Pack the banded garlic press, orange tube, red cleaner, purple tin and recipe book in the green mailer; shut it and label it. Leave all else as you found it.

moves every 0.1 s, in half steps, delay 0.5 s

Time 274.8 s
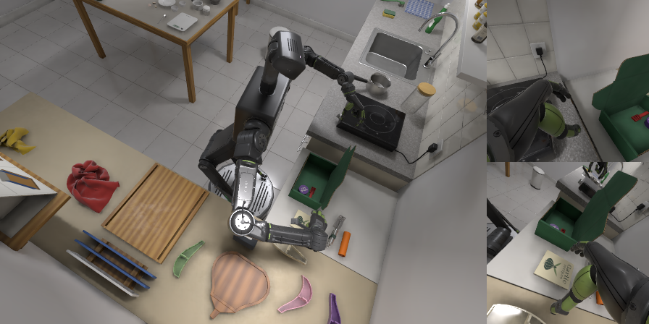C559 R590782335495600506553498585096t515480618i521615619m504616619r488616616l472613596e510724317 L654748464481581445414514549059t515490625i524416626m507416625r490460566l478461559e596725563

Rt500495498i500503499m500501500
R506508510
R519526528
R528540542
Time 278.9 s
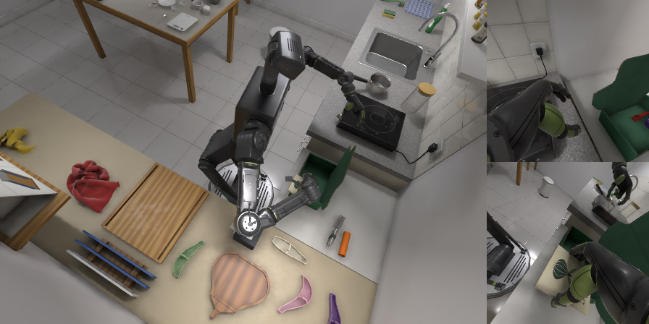C559 R591775386495600507546496589095t516490623i521600625m504601625r488600622l473595607e525735320 L654748464481581445414514549059t515490625i524416626m507416625r490460566l478461559e596725563

R549518548496500498500
R530512529
R512504511
hold
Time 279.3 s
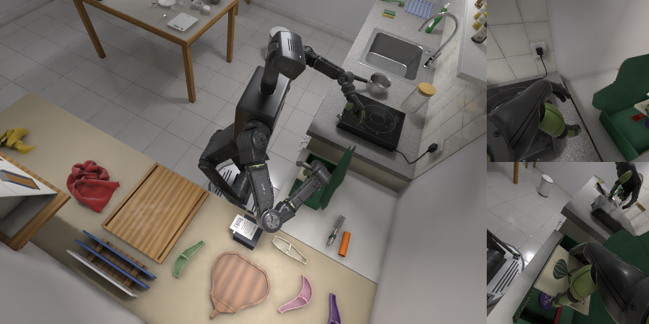C559 R605778404494600505546498589095t516490623i521600625m504601625r488600622l473595607e547745331 L654748465481581445414514549059t515490625i524416626m507416625r490460566l478461559e596725563

R496498498499502497500
hold
R496498498500500500500
R497510496
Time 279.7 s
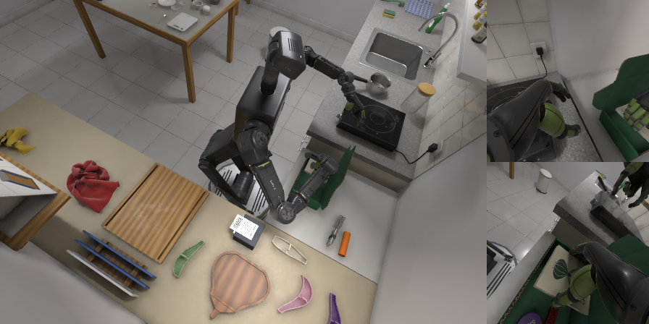C559 R615782414495600503546500589095t516490623i521600625m504601626r488600622l473595607e556748338 L654748465481581444414514549059t515490625i524416626m507416625r490460566l478461559e596725563

R498534495
R498558495
R497570496t500537502i499473502r501495501
R496568498
